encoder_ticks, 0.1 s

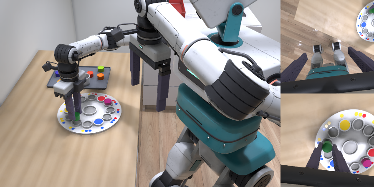R joints 54 58 -48 106 -105 105 -86, 441 -326 61, 0 0 -100, -82 -57 0, 31. L joints 121 8 -80 98 -57 99 -85, 304 -30 302, 0 0 -100, 0 -100 0, 128. Torso joints 315. Base. Camera 660 530 790, -41 -69 -59, -87 50 2
2667,2705,1504,3251,854,3243,1071,31,3429,2141,1140,3159,1401,3172,1081,128,315,0,0,2048

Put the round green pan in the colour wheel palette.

2655,2707,1500,3249,847,3228,1066,0,3429,2140,1140,3158,1401,3172,1081,128,315,0,0,2048
